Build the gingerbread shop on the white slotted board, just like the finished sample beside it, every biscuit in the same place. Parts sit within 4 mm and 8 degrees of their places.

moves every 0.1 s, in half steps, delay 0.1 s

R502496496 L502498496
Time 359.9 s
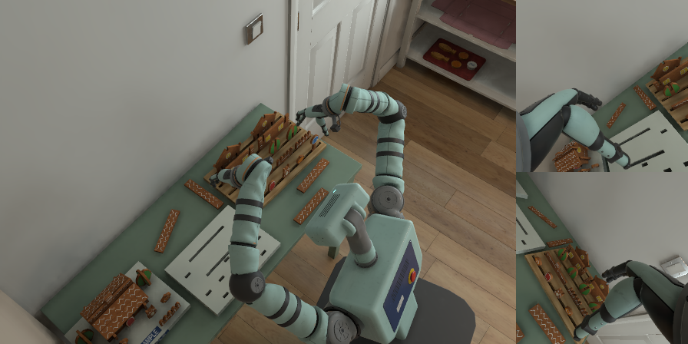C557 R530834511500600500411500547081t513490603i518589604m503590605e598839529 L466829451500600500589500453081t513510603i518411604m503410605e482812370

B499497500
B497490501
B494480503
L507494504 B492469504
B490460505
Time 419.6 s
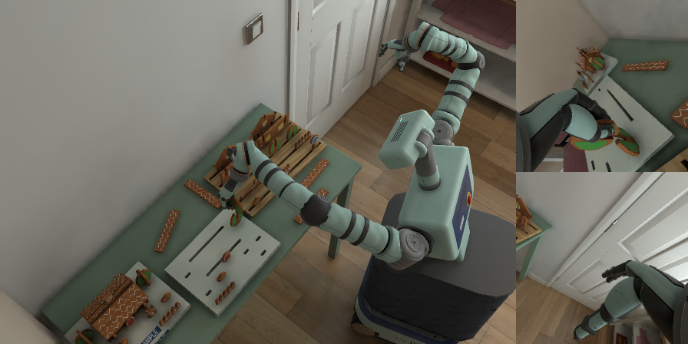C557 R604839588500600500440500580081t513490603i518589604m503590605e675841586 L461876468508600495566499576004t513470605i517453605m503454605e529833436

L497498501487510477500
L501506498493506487500
L505514496
L505520496
L503528495
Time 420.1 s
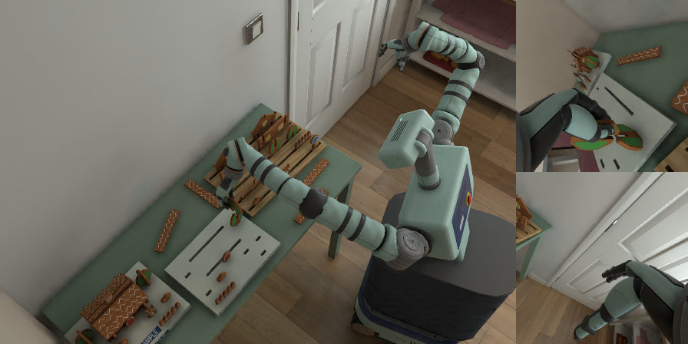C557 R604839588500600500440500580081t513490603i518589604m503590605e675841586 L461879468518598488569496573004t513470605i517453605m503454605e528839443

L504532497500500500500
L504530497
L502522496
L503514495
L505508496
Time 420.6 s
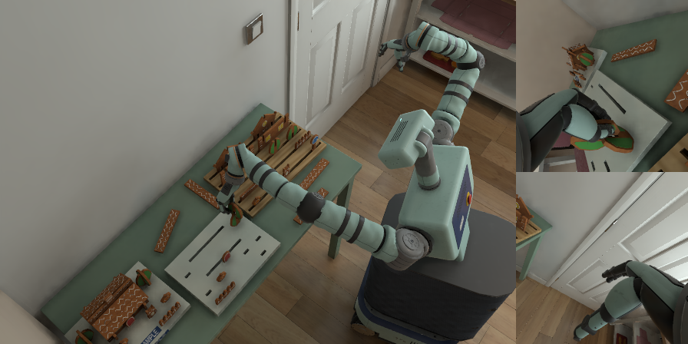C557 R604839588500600500440500580081t513490603i518589604m503590605e675841586 L461887468518598488569496573004t513470605i517453605m503454605e527841441

L504508497
L502510496
L502510496
hold
hold
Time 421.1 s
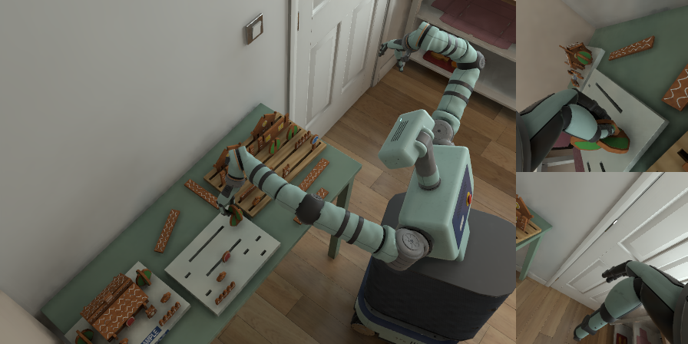C557 R604839588500600500440500580081t513490603i518589604m503590605e675841586 L461890468518598488569496573004t513470605i517453605m503454605e526842440

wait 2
L504498497
hold
L505498496
Lt499491497i500505499m500505498
hold
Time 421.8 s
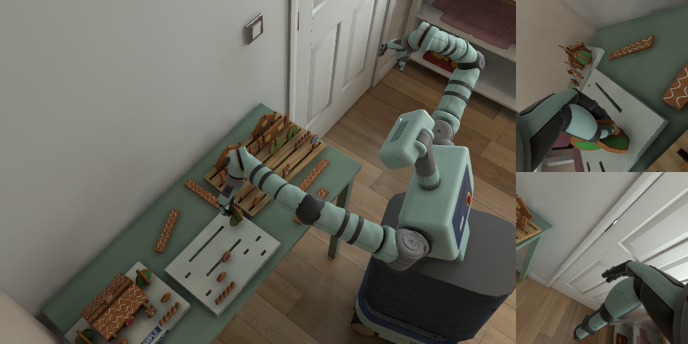C557 R604839588500600500440500580081t513490603i518589604m503590605e675841586 L461890468518598488569496573004t513470605i517453605m503454605e526842440

hold
L504506497
L504516497
L502524496499498502500
L503526495
